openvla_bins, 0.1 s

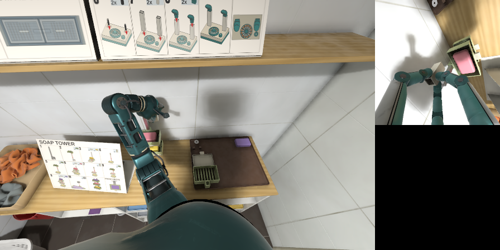R -165 -48 659, 1 24 97, -83 54 -13, 13, tips 0 -21 152, 3 2 150, -17 10 152. Base. Head 16 49. Camera 1603, 0 -66 -75

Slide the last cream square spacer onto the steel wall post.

116 121 125 127 128 127 1 128 128 128 128 128 128 128 128 128 128 128 128 128 128
